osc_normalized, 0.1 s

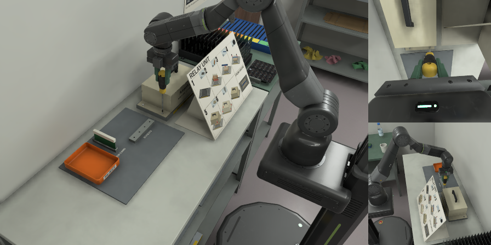R 633 20 200, -1 0 -100, -100 -2 1, 31. Base. Camera 74 901 934, 34 -66 -68, -87 -50 5

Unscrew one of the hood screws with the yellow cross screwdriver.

[0.000, 0.001, -0.017, 0.000, 0.000, 0.000, 0.60, 0.000, 0.000, 0.000]
